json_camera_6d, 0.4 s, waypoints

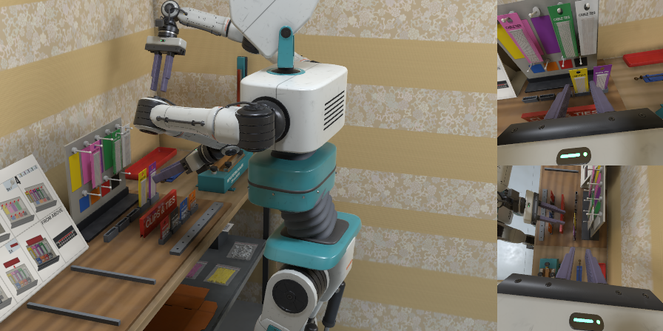R -297 -258 2036, -16 99 -4, -92 -14 36, 26. L -272 31 1916, -83 38 41, 29 -33 90, 48. Base. Camera 1623, 1 -94 -34
{"right": {"position": [-0.297, -0.258, 2.036], "rotation": [-0.354, -0.095, -0.930, -0.921, -0.136, 0.365], "gripper": 0.026}, "left": {"position": [-0.272, 0.031, 1.916], "rotation": [-0.474, -0.866, -0.162, 0.294, -0.330, 0.897], "gripper": 0.048}, "base": [0.000, 0.000, 0.000]}

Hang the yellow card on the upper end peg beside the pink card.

{"right": {"position": [-0.297, -0.259, 2.036], "rotation": [-0.354, -0.095, -0.930, -0.921, -0.136, 0.364], "gripper": 0.026}, "left": {"position": [-0.320, 0.055, 1.940], "rotation": [-0.478, -0.863, -0.162, 0.290, -0.329, 0.899], "gripper": 0.048}, "base": [0.000, 0.000, 0.000]}
